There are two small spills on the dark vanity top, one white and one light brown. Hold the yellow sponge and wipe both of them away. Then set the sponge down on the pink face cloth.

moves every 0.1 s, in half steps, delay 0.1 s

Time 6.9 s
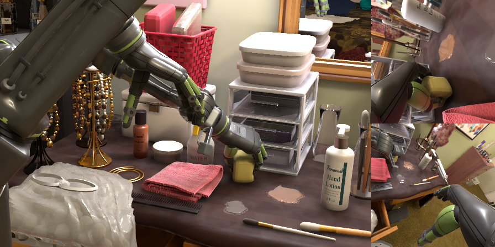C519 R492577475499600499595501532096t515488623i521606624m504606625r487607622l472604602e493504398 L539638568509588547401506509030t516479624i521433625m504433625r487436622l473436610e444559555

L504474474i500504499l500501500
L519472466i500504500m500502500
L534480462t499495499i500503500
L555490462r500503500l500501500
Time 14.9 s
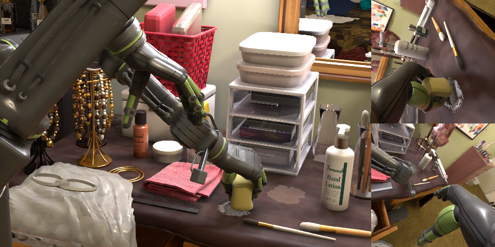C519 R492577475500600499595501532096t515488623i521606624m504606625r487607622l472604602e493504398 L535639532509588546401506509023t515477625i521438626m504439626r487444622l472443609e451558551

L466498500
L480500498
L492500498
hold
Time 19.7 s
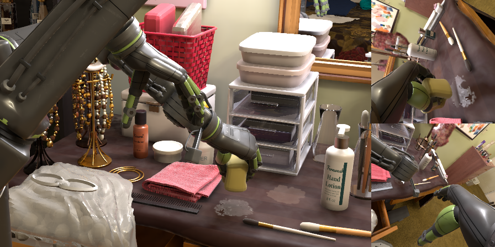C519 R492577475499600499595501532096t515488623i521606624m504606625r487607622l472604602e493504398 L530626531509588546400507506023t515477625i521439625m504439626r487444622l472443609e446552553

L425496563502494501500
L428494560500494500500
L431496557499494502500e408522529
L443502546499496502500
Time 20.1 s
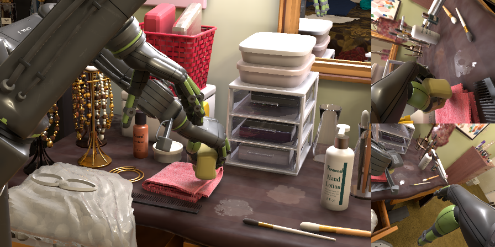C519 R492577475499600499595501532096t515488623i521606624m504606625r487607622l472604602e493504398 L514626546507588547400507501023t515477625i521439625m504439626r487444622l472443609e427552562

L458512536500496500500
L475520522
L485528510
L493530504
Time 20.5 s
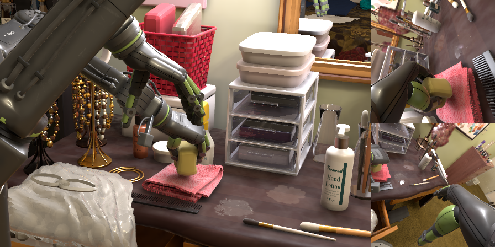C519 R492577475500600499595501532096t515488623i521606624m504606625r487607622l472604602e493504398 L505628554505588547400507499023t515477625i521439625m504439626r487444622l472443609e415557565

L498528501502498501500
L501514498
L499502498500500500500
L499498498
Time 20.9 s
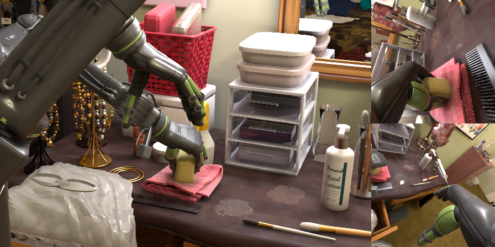C519 R492577475499600499595501532096t515488623i521606624m504606625r487607622l472604602e493504398 L504634555504588547400506498023t515477625i521439625m504439626r487444622l472443609e416559565

hold
Lt500496500i500501500
L499498498t500501500i500494501m500494500r500493501l499492502
Lt500512500i500481501m500481501r500482501l498481502
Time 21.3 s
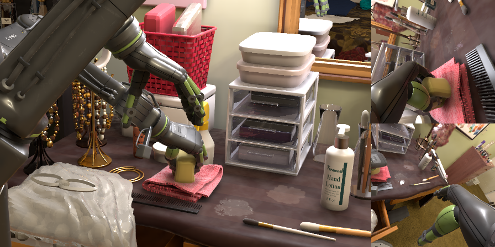C519 R492577475500600499595501532096t515488623i521606624m504606625r487607622l472604602e493504398 L504634555505588547400506498023t515477625i521438626m504439626r487444622l472443609e416559565

Lt500518500i500475500m500476500r501472500l500469499
Lt500518500i500478499r501477499l502476498
Lt500512499m500487499r501487499l501484497
Lt500505499r500491499l501493498
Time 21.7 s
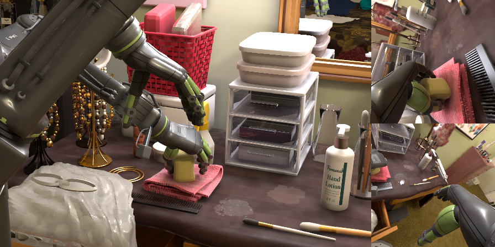C519 R492577475499600499595501532096t515488623i521606624m504606625r487607622l472604602e493504398 L504634555505588547400506498057t515490625i521418626m504419626r487422623l471419611e416559565

Lt500501500
L499494498
L500482494
L499466489
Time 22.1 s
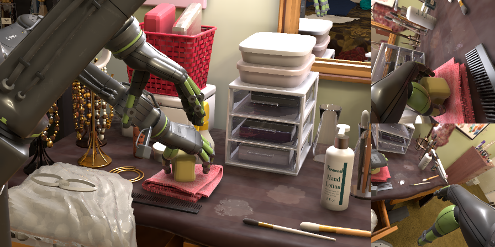C519 R492577475499600499595501532096t515488623i521606624m504606625r487607622l472604602e493504398 L504634555505588547400506498073t515497625i521410626m504410626r487410622l472408608e416559565

L496448484
L496436480
L492428477e492472498
L487426473
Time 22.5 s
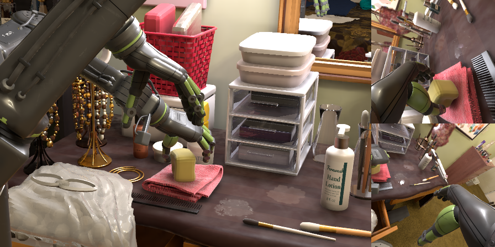C519 R492577475499600499595501532096t515488623i521606624m504606625r487607622l472604602e493504398 L504624552505588547400507498072t515497625i521410626m504410626r487409622l472408608e414556565

L483426472
L481434473
L483446478
L486462483
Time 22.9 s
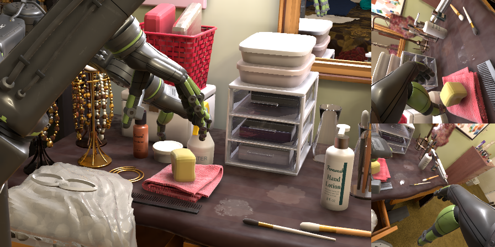C519 R492577475499600499595501532096t515488623i521606624m504606625r487607622l472604602e493503398 L501609547505588547400507498072t515497625i521410626m504410626r487409622l472408608e411551565

L492480491
hold
hold
hold
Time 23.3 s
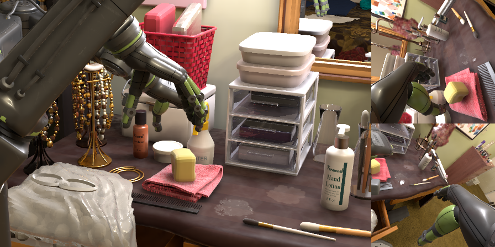C519 R492577475499600499595501532096t515488623i521606624m504606625r487607622l472604602e493503398 L499604545505588547400506498072t515497625i521410626m504410626r487409622l472408608e409550565

hold
hold
hold
hold
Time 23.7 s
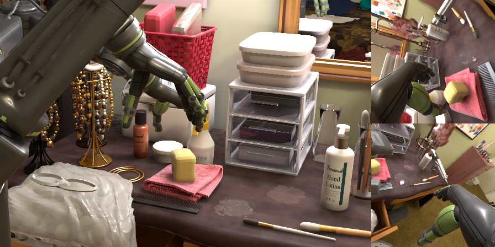C519 R492577475499600499595501532096t515488623i521606624m504606625r487607622l472604602e493503398 L499604545505588547400506498072t515497625i521410626m504410626r487409622l472408608e409550565

hold
hold
hold
hold
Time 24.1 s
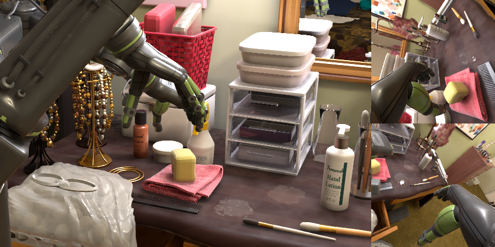C519 R492577475499600499595501532096t515488623i521606624m504606625r487607622l472604602e493503398 L499604545505588547400506498072t515497625i521410626m504410626r487409622l472408608e409550565

hold
hold
hold
hold
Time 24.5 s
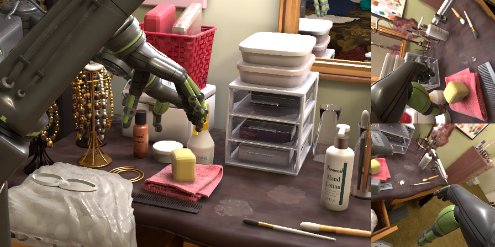C519 R492577475499600499595501532096t515488623i521606624m504606625r487607622l472604602e493503398 L499604545505588547400506498072t515497625i521410626m504410626r487409622l472408608e409550565

done
